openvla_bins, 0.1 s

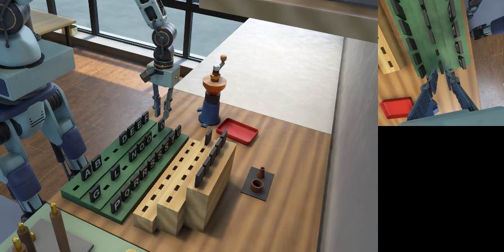R -96 -49 1111, -8 81 58, -90 -31 31, 22. Base. Camera 714, 7 -81 -58

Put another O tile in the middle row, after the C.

127 133 131 128 128 128 40 128 128 128
